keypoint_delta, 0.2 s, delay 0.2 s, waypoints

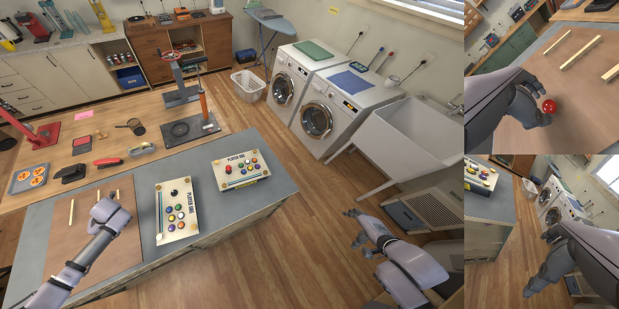R 459 661 81, 0 100 0, 20 0 98, 96, tips 15 -12 123, 26 105 124, 5 106 125, -16 106 122, -40 102 103. L -581 799 126, 0 100 1, 95 -1 32, 42, tips 15 -18 124, 23 -75 126, 5 -75 125, -11 -40 66, -27 -38 59. Base. Head 11 57. Camera 855, 0 84 54, 100 0 0

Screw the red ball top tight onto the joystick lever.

R501500499 L500524499503501501494501500t500500500i500500500m500500500r500499499l500500500 B500500500 E499500
